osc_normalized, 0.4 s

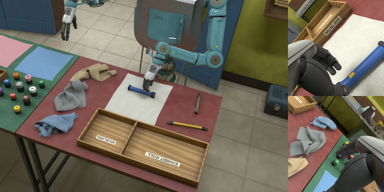R 324 -478 1005, 0 0 -100, 100 0 0, 96, tips 15 -12 123, 21 106 124, 4 106 125. L 394 -3 823, 0 1 -100, -99 17 0, 34, tips 15 -22 124, 21 -71 125, 4 -71 125. Base. Camera 1647 282 2025, -69 -17 -70, -29 95 6

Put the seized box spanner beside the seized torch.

[0.000, 0.000, 0.000, 0.000, 0.000, 0.000, -1.00, 0.000, 0.000, 0.000, 0.000, 0.000, 0.000, 0.000, 0.000, 0.000, -0.019, 0.301, 0.012, 0.002, 0.000, -0.401, 0.28, 0.000, 0.000, 0.000, 0.000, 0.000, 0.000, 0.000, 0.000, 0.000, 0.000, 0.000, 0.000]
